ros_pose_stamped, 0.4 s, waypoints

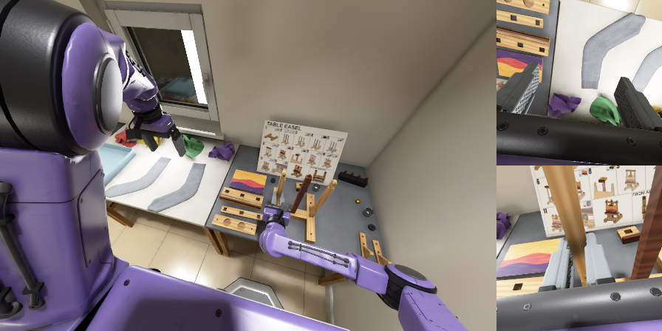R 495 -23 171, 97 1 -25, 1 -100 0, 19. L 447 370 404, 0 0 -100, 0 100 0, 94. Base. Camera 125 18 789, 63 15 -77, 23 -97 0
right_pose: {position: {x: 0.4953, y: -0.0234, z: 0.1706}, orientation: {x: -0.792, y: -0.004, z: -0.610, w: 0.002}}
right_gripper: {position: 0.0190}
left_pose: {position: {x: 0.4468, y: 0.3699, z: 0.4040}, orientation: {x: 0.000, y: -1.000, z: 0.000, w: 0.000}}
left_gripper: {position: 0.0940}
base: {forward: 0.0000, left: 0.0000, turn_left: 0.000}

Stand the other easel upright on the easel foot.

right_pose: {position: {x: 0.4955, y: -0.0234, z: 0.1705}, orientation: {x: -0.793, y: -0.004, z: -0.610, w: 0.001}}
right_gripper: {position: 0.0506}
left_pose: {position: {x: 0.4467, y: 0.3698, z: 0.4042}, orientation: {x: 0.000, y: -1.000, z: 0.000, w: 0.000}}
